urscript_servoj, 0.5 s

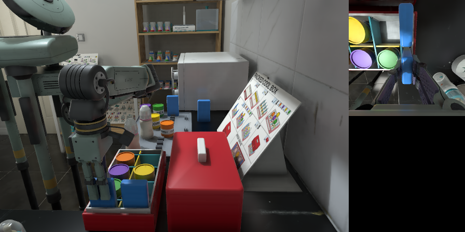R joints 27 114 83 82 67 100 -103, 392 -519 107, 0 0 -100, -17 -98 0, 20. Torso joints 610. Base. Camera 514 -997 451, 10 93 -35, 99 -12 -3
servoj([0.4785, 1.9846, 1.4411, 1.4343, 1.1727, 1.7426, -1.7991])
rq_move(212)
set_torso([0.610])
set_base([0.000, 0.000, 0.0000])

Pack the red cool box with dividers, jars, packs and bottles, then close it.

servoj([0.4755, 1.9785, 1.4461, 1.4438, 1.1777, 1.7329, -1.8024])
rq_move(190)
